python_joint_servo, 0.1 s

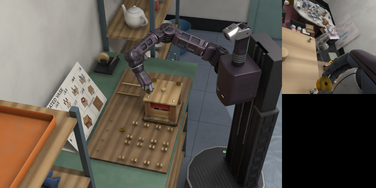R joints 115 36 -114 78 149 -79 -82, 488 -103 225, -1 1 -100, -40 92 2, 19, tips 12 24 104, 20 56 105, 6 54 105, -8 36 47, -18 35 43. Torso joints 615. Base. Camera 828 1266 1468, -16 -73 -67, -97 25 -4
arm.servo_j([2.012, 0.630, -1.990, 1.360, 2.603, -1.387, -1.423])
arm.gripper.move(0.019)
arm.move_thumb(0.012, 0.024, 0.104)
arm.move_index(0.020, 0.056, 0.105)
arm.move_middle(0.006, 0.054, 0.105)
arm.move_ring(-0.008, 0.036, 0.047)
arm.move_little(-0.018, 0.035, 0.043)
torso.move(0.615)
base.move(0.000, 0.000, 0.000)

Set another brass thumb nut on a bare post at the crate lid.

arm.servo_j([2.000, 0.632, -1.986, 1.354, 2.609, -1.389, -1.429])
arm.gripper.move(0.004)
arm.move_thumb(0.015, 0.038, 0.100)
arm.move_index(0.019, 0.049, 0.103)
arm.move_middle(0.005, 0.049, 0.103)
arm.move_ring(-0.009, 0.036, 0.047)
arm.move_little(-0.018, 0.034, 0.043)
